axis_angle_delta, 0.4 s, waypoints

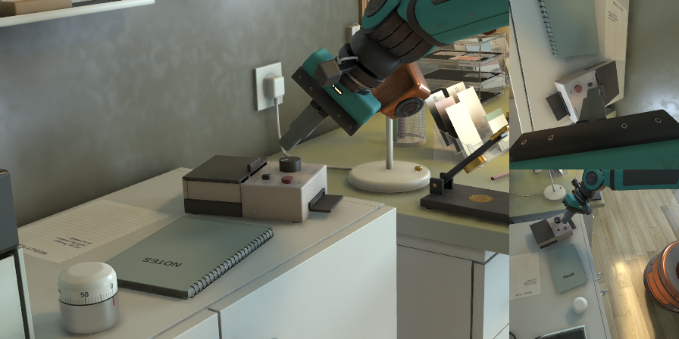R 874 -417 114, 69 12 -71, 71 12 70, 0. Camera 343 571 404, 49 -82 -28, -87 -50 -5

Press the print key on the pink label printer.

position: 0.5 -0.2 -1.6; rotation: 0.25 -0.49 -0.84 1.1
